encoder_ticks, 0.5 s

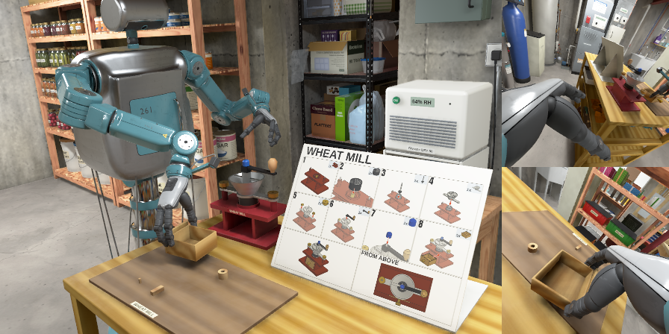R joints 88 32 -110 74 54 -83 139, 588 -323 72, 20 2 -98, 15 -99 1, 81, tips 15 0 125, 23 96 126, 6 96 125. L joints -11 41 11 130 70 -56 46, 388 215 167, 4 -82 -57, -99 -12 9, 96, tips 15 12 123, 21 -106 124, 4 -106 125. Torso joints 375. Base. Camera 1426 -994 550, -64 71 -29, 76 65 -7
3048,2415,793,2894,2667,1109,3624,81,15,0,125,23,96,126,6,96,125,1926,2520,2170,3531,2847,1408,2573,96,15,12,123,21,-106,124,4,-106,125,375,0,0,2048

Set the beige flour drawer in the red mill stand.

3076,2462,756,2963,2604,1261,3463,66,16,20,125,23,85,127,6,85,125,1925,2519,2169,3529,2847,1409,2571,96,15,12,123,21,-106,124,4,-106,125,376,0,0,2048
